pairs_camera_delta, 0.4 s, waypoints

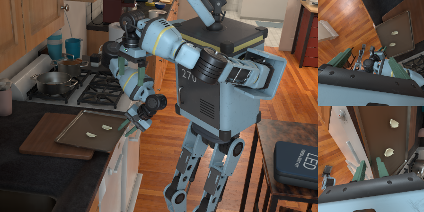R -151 108 1714, -68 59 44, -70 -69 -15, 32. L -104 -106 1457, -6 90 43, -62 -37 69, 110. Camera 876, 6 -90 -43

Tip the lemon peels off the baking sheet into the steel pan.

R: position x=-17 y=+3 z=+5 rotation rx=+5.6 ry=-10.7 rz=+22.9 | L: position x=+0 y=+0 z=+0
